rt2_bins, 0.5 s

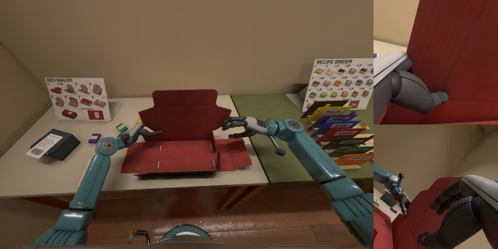R 473 -171 149, 12 80 -59, 9 59 81, 45, tips 15 17 124, 21 76 126, 4 77 125. L 527 127 86, 15 -88 -45, -99 -14 -6, 0, tips 19 -41 123, 21 -52 126, 4 -53 125. Base. Head 0 48. Camera 137 -1 566, 67 0 -74, 0 -100 0

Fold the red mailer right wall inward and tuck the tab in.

0 132 54 95 136 126 98 135 128 128 128 128 128 128 128 128 128 128 128 128 128 128 128 255 128 128 128 128 128 128 128 128 128 128 128 128 128 128
